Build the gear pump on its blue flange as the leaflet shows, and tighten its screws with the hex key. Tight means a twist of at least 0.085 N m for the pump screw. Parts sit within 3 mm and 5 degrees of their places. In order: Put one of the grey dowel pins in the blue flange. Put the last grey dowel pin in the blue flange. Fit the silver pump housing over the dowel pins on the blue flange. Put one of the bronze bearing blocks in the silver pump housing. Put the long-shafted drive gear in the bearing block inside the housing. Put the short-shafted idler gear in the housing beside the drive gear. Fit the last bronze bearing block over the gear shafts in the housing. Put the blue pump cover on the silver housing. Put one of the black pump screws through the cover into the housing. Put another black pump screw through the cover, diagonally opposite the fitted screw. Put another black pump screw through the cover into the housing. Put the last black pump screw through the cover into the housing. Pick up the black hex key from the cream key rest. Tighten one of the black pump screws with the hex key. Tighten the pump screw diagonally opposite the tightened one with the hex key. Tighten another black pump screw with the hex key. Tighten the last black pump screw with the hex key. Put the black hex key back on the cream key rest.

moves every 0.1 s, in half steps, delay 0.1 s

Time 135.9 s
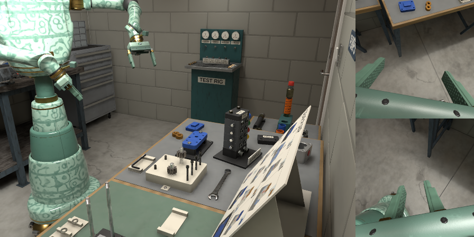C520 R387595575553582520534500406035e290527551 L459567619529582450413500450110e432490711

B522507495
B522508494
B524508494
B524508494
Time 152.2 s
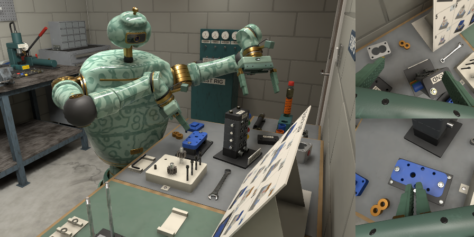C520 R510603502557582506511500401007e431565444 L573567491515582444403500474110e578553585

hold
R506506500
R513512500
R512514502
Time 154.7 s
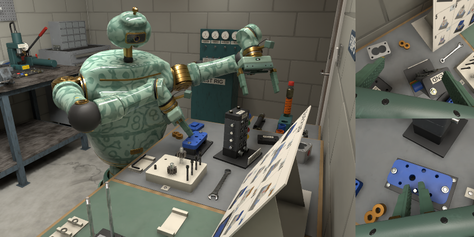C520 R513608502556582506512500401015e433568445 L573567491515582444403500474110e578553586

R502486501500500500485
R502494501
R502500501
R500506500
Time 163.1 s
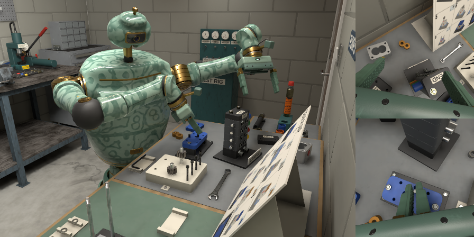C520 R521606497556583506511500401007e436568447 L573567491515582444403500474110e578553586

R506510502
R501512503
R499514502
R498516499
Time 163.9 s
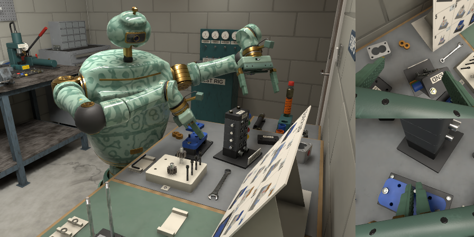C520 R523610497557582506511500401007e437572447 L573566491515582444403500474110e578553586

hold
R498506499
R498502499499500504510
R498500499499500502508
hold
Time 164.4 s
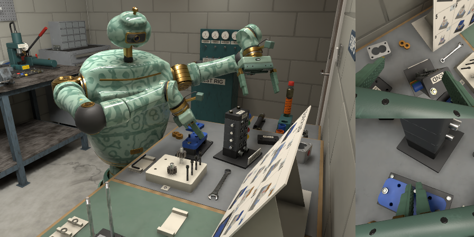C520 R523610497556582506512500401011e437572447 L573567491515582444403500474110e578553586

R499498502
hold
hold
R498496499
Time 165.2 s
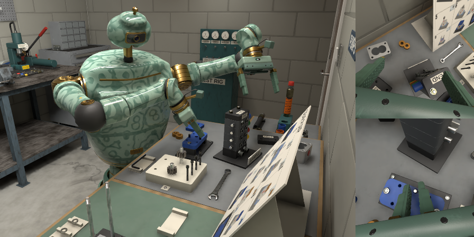C520 R523607497556582506511500401015e437570447 L573567491515582444403500474110e578553586

hold
R500500500
R498504499
R497508501
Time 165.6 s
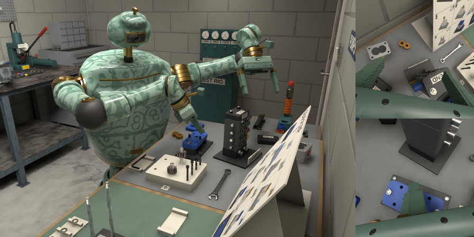C520 R523606497556583506511500401000e438568447 L573567491515582444403500474110e578553586

R499512502
R499514502
R500514500
R500514500
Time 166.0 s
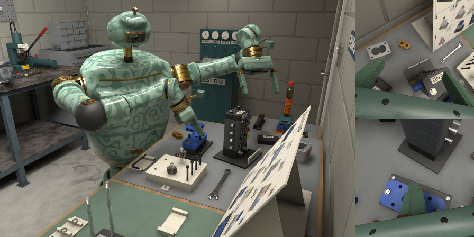C520 R523608497556582506511500401000e437570447 L573567491515582444403500474110e578553586

R500518500
R500522500
hold
hold
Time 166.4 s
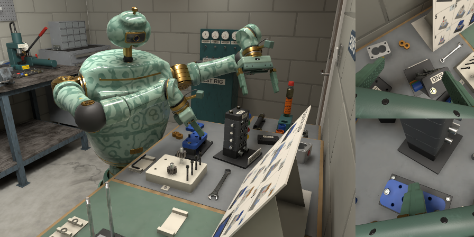C520 R523608497557582506511500401000e437571447 L573566491515582444403500474110e578553586

R500512500 L523516495502472507477
R500504500 L546534490504442514500
R500490500 L564550486506416521500
R497472497 L577560486506396525500
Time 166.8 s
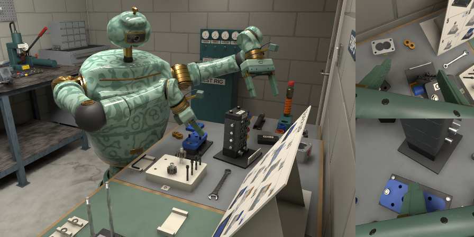C520 R523608497557582506511500401000e437571447 L578570490522584449411495455087e578553583

R486454478500504500500 L578566488506388525500
R473446455500506500500 L575568490506386525500
R459446429500510500500 L574570487508384526500
R449450409500514500500 L570572488508386526500e492502404
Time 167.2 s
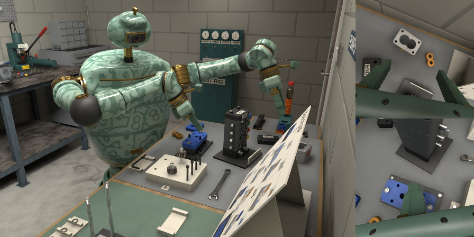C520 R521600492557582505509500400000e433565445 L595584487535591478474487404087e579552570

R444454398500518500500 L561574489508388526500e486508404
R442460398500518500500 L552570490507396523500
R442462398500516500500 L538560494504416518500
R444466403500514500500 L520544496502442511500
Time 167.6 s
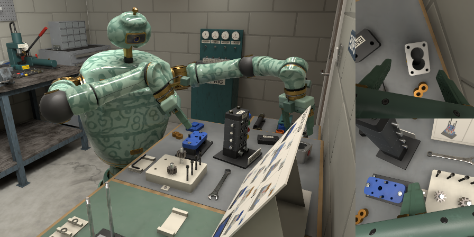C520 R509590471557582498497500400000e415560438 L609600484521597509555495417087e576554549

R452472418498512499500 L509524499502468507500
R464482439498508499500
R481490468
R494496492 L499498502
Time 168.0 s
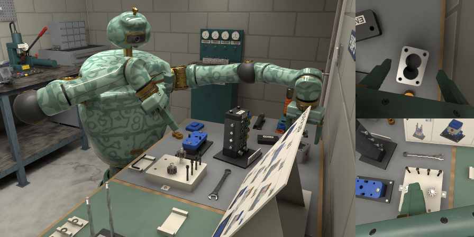C520 R498584453558581493488500401000e400560436 L612606484512598515576501436087e574558541

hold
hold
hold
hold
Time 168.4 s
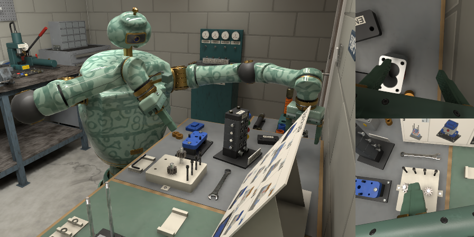C520 R498584452557582493488500401000e400560436 L612606484512598515576500435087e574558541

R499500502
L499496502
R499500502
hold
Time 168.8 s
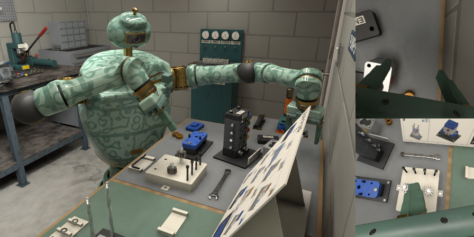C520 R498584452557582493488500401000e400560436 L612606484512598515576500435087e574557541

hold
L495494502499508502500
L492488504501520504500
L489480507500532506500
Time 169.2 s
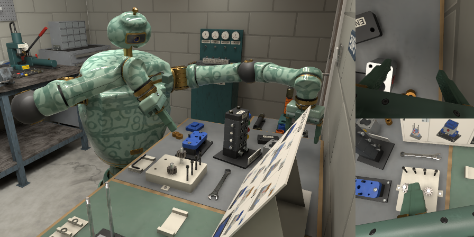C520 R498584452557582493488500401000e400560436 L611605484512598514573501432087e574557542

L486472510499546508500
L478460516500568513500
L470452519499586515500
L466450520497594516500
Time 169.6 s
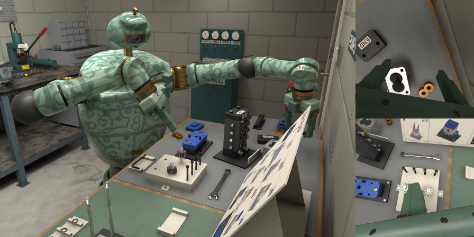C520 R498584452557582493488500401000e400560436 L607598486509599510538506408087e575553547

L461450521497598516500
L458452519495598513500
L452456517494598511500
L446464517492598510500
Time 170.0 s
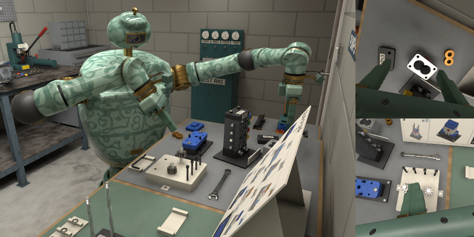C520 R498584452557582493488500401000e400560436 L599588491503600503465504406087e576548556

L442476514491600508500
L447504505490598505500
L457532496488598504500
L477550486486598504500
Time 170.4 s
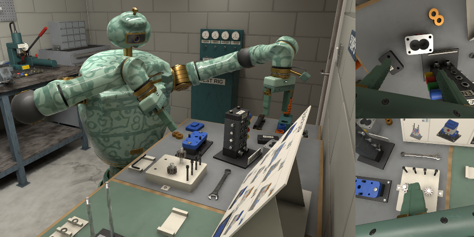C520 R498584453557582493488500401000e400560436 L587586492498600496410496456087e577546564

L496556480485596501500
L506558477484596499500
L512554479484592499500
L512542483486572497500
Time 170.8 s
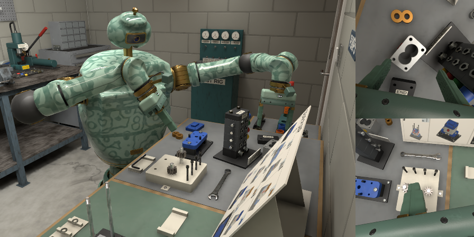C520 R498584452557582493488500401000e400560436 L586599488492599489404495528087e579553565

L510530489488552498500
L507518492491536497500
L506512496492524497500
L503506499496514499500
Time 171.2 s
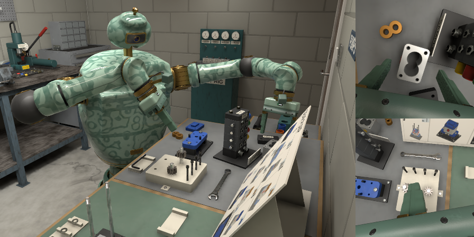C520 R498584452557582493488500401000e400560436 L588605485488598486421499561087e579556564

hold
hold
L499508502500500500491
L499520502
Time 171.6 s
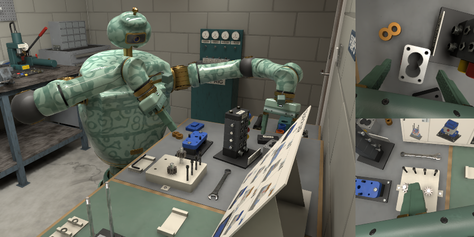C520 R498584452557582493488500401000e400560436 L589606485488598485423500564085e579557564

L499524502
L500522500
L500522500
L499524502
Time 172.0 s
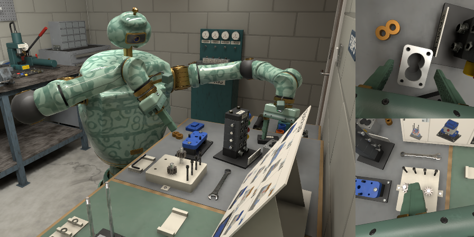C520 R498584452557582493488500401000e400560436 L589611485488598485423500564078e580559564

L499518502
L500512500
L500506500
hold
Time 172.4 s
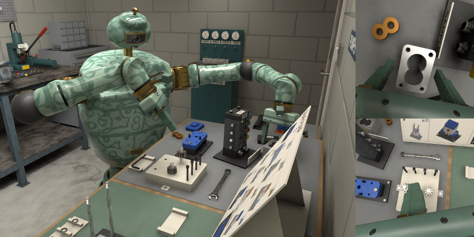C520 R498584452557582493488500401000e400560436 L589615485488598485423500564078e580560564

hold
L499498502500500500460
L499498502500500500460
L500500500500500500460
L498500499500500500490
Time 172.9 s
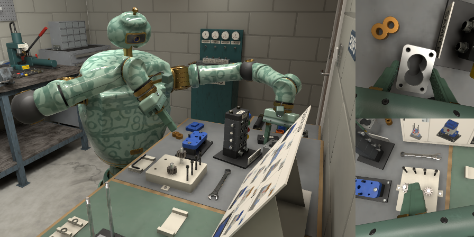C520 R498584452557582493488500401000e400560436 L589615485488598485423500564059e580561564

L498500499500502500490
L497500501502502501490
L499500502502500501490
L497500501500500500490
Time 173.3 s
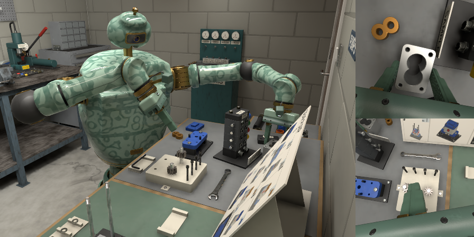C520 R498584453557582493488500401000e400560436 L589615485488598485424500565058e580561564

L497500501500500500490
hold
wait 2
L500488500
L501474503501498503500
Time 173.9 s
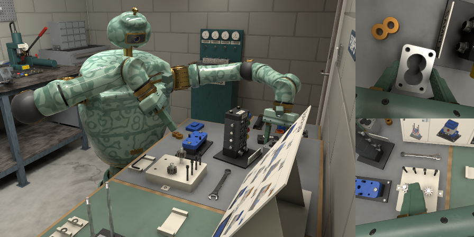C520 R498584452557582493488500401000e400560436 L589615485488598485424501564058e580560564

L512464508504488501500
L521460518506474502500
L526460536508460503500
L523460556509448503500
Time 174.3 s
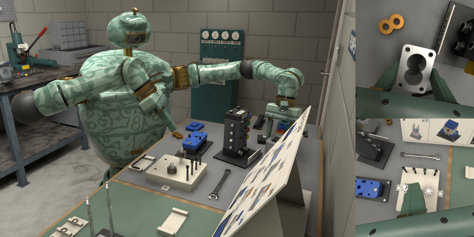C520 R498584452557582493488500401000e400560436 L591609487488598487418498557058e580558565

L505460573511440504500
L486462584511434504500
L468468586511430504500
L453472581513430505500
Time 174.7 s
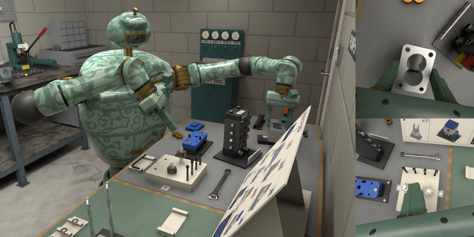C520 R498584452557582493488500401000e400560436 L593601502491599490401493515058e580557577

L440478570514432503500
L428482562512430502500
L417484552510428501500
L413486538510430501500
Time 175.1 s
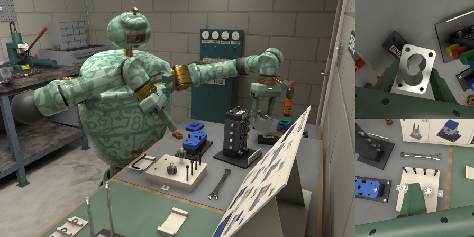C520 R498584452557582493488500401000e400560436 L581597517494600494408492462058e578561590

L408488523511430499500e497492503
L405490512511430498500e501480485
L403490499511428498500
L403490486510428497500
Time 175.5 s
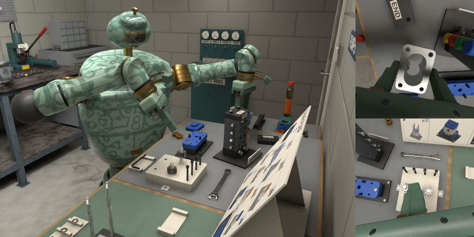C520 R498584452557582493488500401000e400560436 L562595523497600499440497420058e577560592

L407490475508428496500
L410490465508428494500
L416488456509428492500
L421488448507428492500e489466384
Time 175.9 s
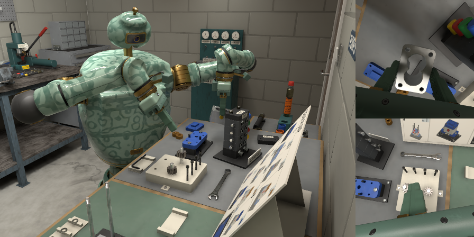C520 R498584453557582493488500401000e400560436 L543593518500600505490505401058e579553577

L425490441505428491500e479470383
L428492438506428489500e472478383
L432496439506432489500e465484391
L438500441504436489500
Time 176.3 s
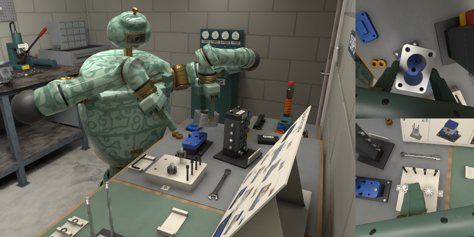C520 R498584452557582493488500401000e400560436 L525591504505599512550508414058e572546546

L445504445502440488500
L450508454501448490500
L457510464501458492500
L465510473500468494500
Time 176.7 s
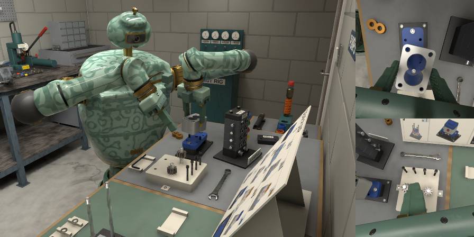C520 R498584452557582493488500401000e400560436 L515593494507598516579504439058e566546532

L476506483499476496500
L483504488501484496500
L489500494501492498500
L496498499
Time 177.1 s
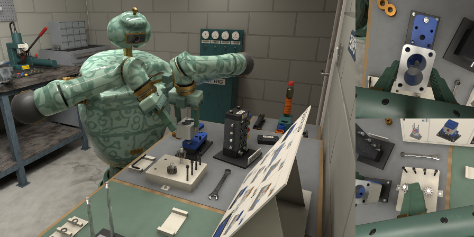C520 R498584452557582493488500401000e400560436 L509595489508598517589500455058e561547525

hold
hold
L508500513
L517504525
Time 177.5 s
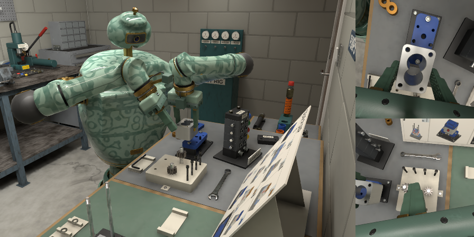C520 R498584452557582493488500401000e400560436 L509595489508598517590500456058e561547524

L523506531
L524506534502500501500
L523504533
L519504530
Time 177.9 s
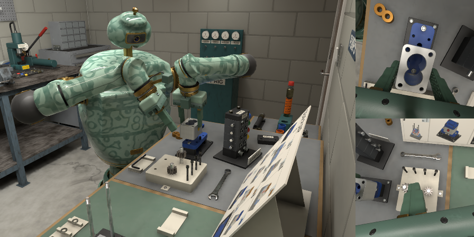C520 R498584452557582493488500401000e400560436 L514597495508598518590501456058e566549530

L516506522
L510506514
L504506508
L499506502
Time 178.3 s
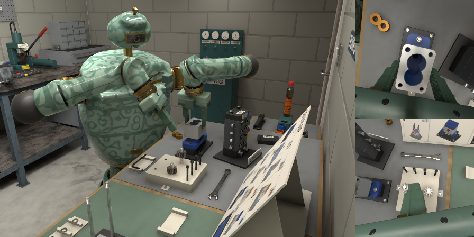C520 R498584452557582493488500401000e400560436 L517599500508598518590501456058e569551535

L497510501
L499514502
L500518500
L500510500
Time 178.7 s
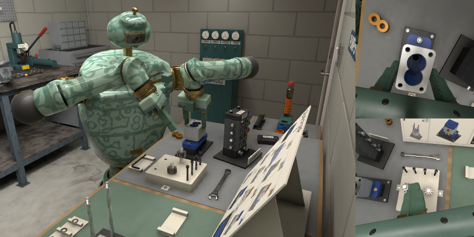C520 R498584452557582493488500401000e400560436 L517602500508598518590501456058e570552535

L500504500501500498500
hold
hold
L500498500500500500500
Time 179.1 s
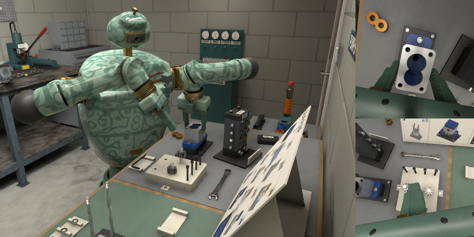C520 R498584453557582493488500401000e400560436 L517603500508598518590500456058e570553535

hold
hold
hold
L500496500
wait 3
L499496502500500500520
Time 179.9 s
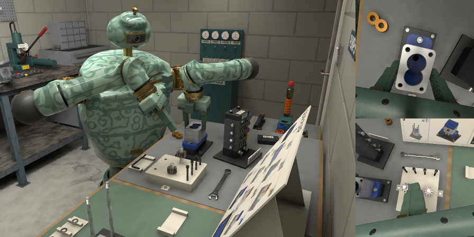C520 R498584452557582493488500401000e400560436 L517603500508598518590501456058e570553535

L500500500
L500504500
L502506501
hold
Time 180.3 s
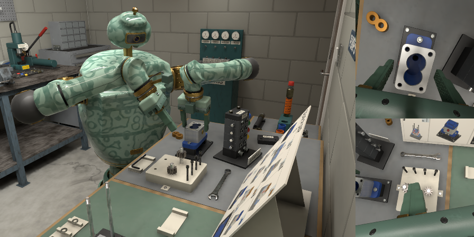C520 R498584452557582493488500401000e400560436 L517603500508598518590501456078e570553535

L499486502
L497464501500500500507
L502450501497506501500
L509446503497514503500
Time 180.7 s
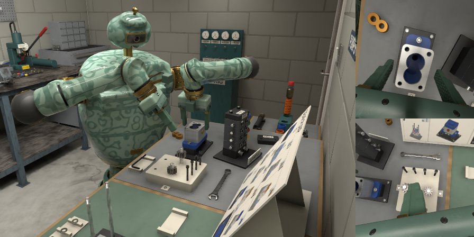C520 R498584452557582493488500401000e400560436 L517600500508598518590501456085e570551535

L522434503494526504500
L535414501490542505500
L554406495485556506500
L574412487484566505500
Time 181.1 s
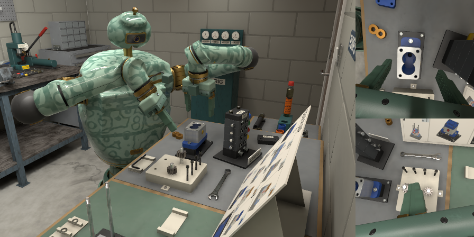C520 R498584452557582493488500401000e400560436 L522585500508599512579501439085e570542543

L591434476482574502500
L605456466481582500500
L613480460479586495500
L614502456476588490500
